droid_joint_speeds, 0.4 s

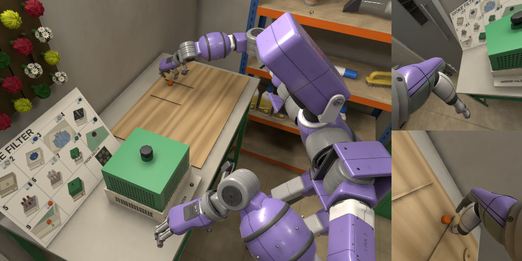R joints 139 85 -116 91 54 -59 30, 500 -593 58, -12 -35 -93, 95 -32 0, 23, tips 15 21 124, 15 73 125, 6 44 75, -10 40 66. L joints 123 68 -67 120 74 -87 50, 504 253 202, 0 0 -100, -100 0 0, 96, tips 15 12 123, 21 -106 124, 4 -106 125, -13 -107 122. Torso joints 364. Base. Camera 536 566 882, -11 -69 -72, -99 11 4

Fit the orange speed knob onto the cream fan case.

[-0.02, -0.01, -0.01, -0.01, -0.01, 0.03, 0.02, 0.80, 0.000, 0.012, 0.000, 0.000, -0.008, 0.000, 0.000, 0.000, 0.000, 0.000, 0.000, 0.000, 0.00, 0.00, 0.00, 0.00, 0.00, 0.00, 0.00, 0.00, 0.000, 0.000, 0.000, 0.000, 0.000, 0.000, 0.000, 0.000, 0.000, 0.000, 0.000, 0.000, 0.000, 0.000, 0.000, 0.000]
